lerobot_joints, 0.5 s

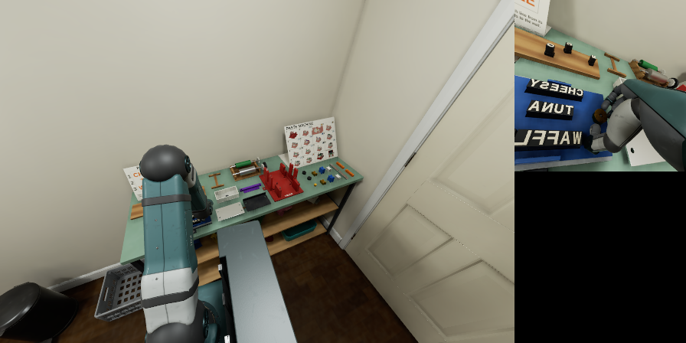R joints 95 41 124 -24 20, 42 -504 16, 20 -7 -98, -35 -94 0, 20, tips 17 22 106, 17 71 108, 6 43 74. Torso joints 637. Base. Head -105 41. Camera -82 92 797, -20 -73 -66, -97 26 0
{"j1.pos": 94.9, "j2.pos": 41.5, "j3.pos": 123.9, "j4.pos": -24.0, "j5.pos": 19.9, "grip.pos": 21, "thumb_x.pos": 17.1, "thumb_y.pos": 22.1, "thumb_z.pos": 106.4, "index_x.pos": 16.9, "index_y.pos": 71.5, "index_z.pos": 107.7, "middle_x.pos": 6.3, "middle_y.pos": 43.4, "middle_z.pos": 74.0, "t1.pos": 637.5, "forward.pos": 0.0, "left.pos": 0.0, "turn_left.pos": 0.0, "pan.pos": -105.1, "tilt.pos": 41.3}

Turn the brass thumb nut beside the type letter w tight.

{"j1.pos": 93.9, "j2.pos": 40.9, "j3.pos": 121.9, "j4.pos": -19.8, "j5.pos": -0.4, "grip.pos": 22, "thumb_x.pos": 16.8, "thumb_y.pos": 21.0, "thumb_z.pos": 106.9, "index_x.pos": 17.0, "index_y.pos": 72.0, "index_z.pos": 108.0, "middle_x.pos": 6.3, "middle_y.pos": 43.5, "middle_z.pos": 74.8, "t1.pos": 637.4, "forward.pos": 0.1, "left.pos": 0.0, "turn_left.pos": 0.0, "pan.pos": -105.1, "tilt.pos": 41.3}
